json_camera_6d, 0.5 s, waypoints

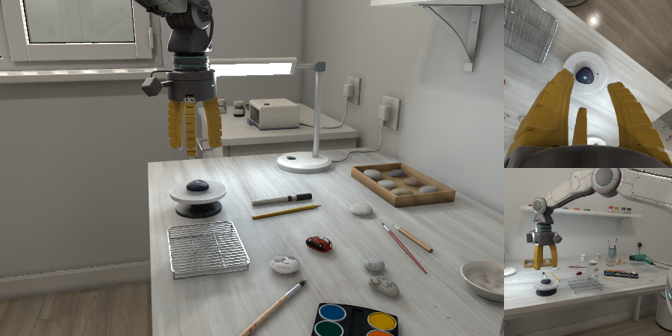R -108 -35 814, 0 95 31, -88 -15 46, 62. Camera 338, 0 -95 -31
{"arm": {"position": [-0.108, -0.035, 0.814], "rotation": [-0.480, 0.273, -0.834, -0.877, -0.145, 0.457], "gripper": 0.062}}

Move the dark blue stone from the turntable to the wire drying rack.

{"arm": {"position": [-0.104, 0.013, 0.824], "rotation": [-0.480, 0.272, -0.834, -0.877, -0.144, 0.458], "gripper": 0.061}}
